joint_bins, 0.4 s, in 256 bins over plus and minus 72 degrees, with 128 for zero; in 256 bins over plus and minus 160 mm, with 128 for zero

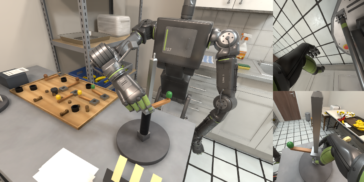R joints 63 14 -42 69 86 -81 -3, 531 20 1035, -42 34 -84, 60 80 3, 28, tips 15 17 124, 16 76 125, 7 44 74, -10 40 66, -21 39 59. L joints 21 21 -119 43 68 -42 68, 44 282 461, -87 5 -49, -47 -39 79, 50, tips 15 -14 125, 21 -79 126, 4 -80 125, -12 -80 122, -28 -82 109. Torso joints 458. Base. Camera 904 159 1327, -77 -37 -51, -47 88 7

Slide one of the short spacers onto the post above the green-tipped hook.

136 132 133 123 133 118 126 81 129 129 128 128 127 128 128 128 129 128 128 129 128 128 129 128 128 128 128 128 128 128 132 128 128 128 128 128 128 128 128 128 128 128 128 128 128 128 128 128 128 128
